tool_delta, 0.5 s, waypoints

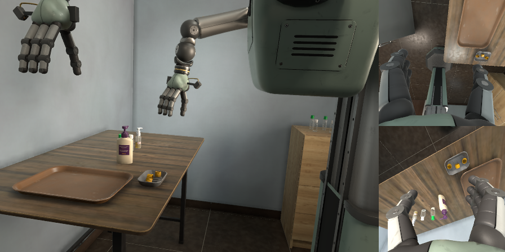R -52 125 1025, -13 99 -5, -51 -11 -85, 105, tips 0 -62 146, 23 60 147, 0 60 147, -23 60 147. L -303 -13 619, 0 100 0, 18 0 98, 126, tips 0 76 145, 23 -74 147, 0 -74 147, -23 -74 147. Camera 384, 1 17 99, 100 -5 0

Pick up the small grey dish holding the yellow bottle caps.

R502525561499496537485t500502499i500497499m500497499r500497499 L501500500500500500500
